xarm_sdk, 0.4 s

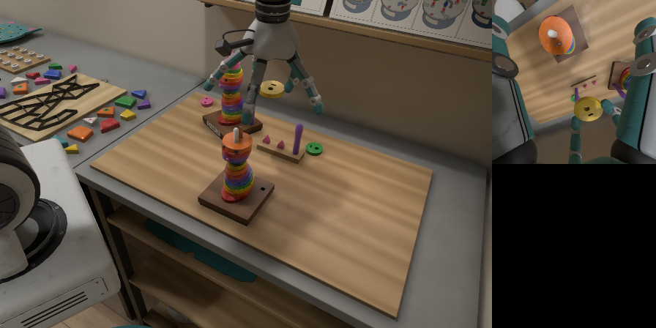R 540 68 234, 3 1 -100, 81 58 3, 138, tips 0 -119 127, 111 -36 130, 36 44 146, -29 47 147, -109 -36 131. Base. Camera 157 -409 570, 44 62 -65, 83 -56 3
arm.set_servo_cartesian([540.3, 68.4, 234.1, 178.3, 0.3, 125.4])
arm.set_gripper_position(741)
arm.move_thumb(0.0, -118.8, 126.9)
arm.move_index(111.4, -36.3, 129.5)
arm.move_middle(36.0, 43.5, 146.5)
arm.move_ring(-29.4, 47.1, 146.7)
arm.move_little(-108.8, -35.8, 131.1)
base.move(0.0, 0.0, 0.0)

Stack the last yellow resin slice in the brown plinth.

arm.set_servo_cartesian([450.7, 32.4, 259.3, 178.2, 0.0, 125.4])
arm.set_gripper_position(660)
arm.move_thumb(0.0, -118.2, 127.2)
arm.move_index(111.2, -36.6, 129.4)
arm.move_middle(31.0, 42.9, 146.8)
arm.move_ring(-24.3, 46.6, 146.2)
arm.move_little(-111.2, -36.6, 128.7)
